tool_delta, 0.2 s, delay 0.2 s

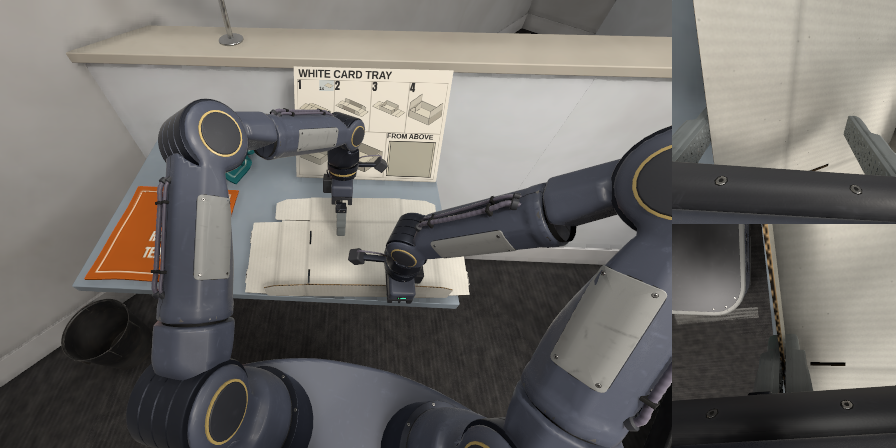R 123 651 289, 0 100 5, 3 -5 100, 2. L 14 635 484, -1 97 -26, -3 -26 -97, 110. Base. Camera 694, 0 81 59, 100 0 0

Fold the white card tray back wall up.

R501505501498500502498 L501500507513500502500
